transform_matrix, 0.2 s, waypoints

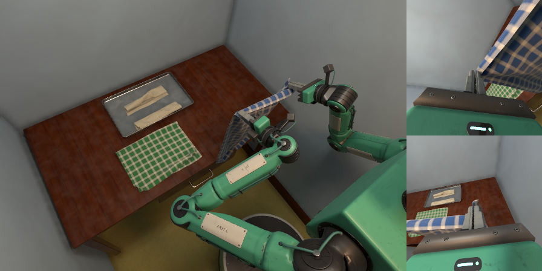R 549 -205 1256, 85 -1 -53, -1 -100 0, 3. L 543 60 1264, 95 -2 -31, -30 -26 -92, 2. Base. Camera 248 516 1996, 36 -34 -87, -57 -82 9
right matrix: 0.528 -0.010 0.849 0.549 -0.007 -1.000 -0.007 -0.205 0.849 -0.002 -0.528 1.256; gripper: 0.003
left matrix: 0.062 -0.299 0.952 0.543 -0.966 -0.257 -0.018 0.060 0.250 -0.919 -0.305 1.264; gripper: 0.002
base: 0.000 0.000 0.000

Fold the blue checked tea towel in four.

right matrix: 0.522 -0.010 0.853 0.552 -0.008 -1.000 -0.007 -0.205 0.853 -0.003 -0.522 1.256; gripper: 0.000
left matrix: 0.064 -0.308 0.949 0.547 -0.966 -0.257 -0.018 0.060 0.249 -0.916 -0.315 1.264; gripper: 0.000
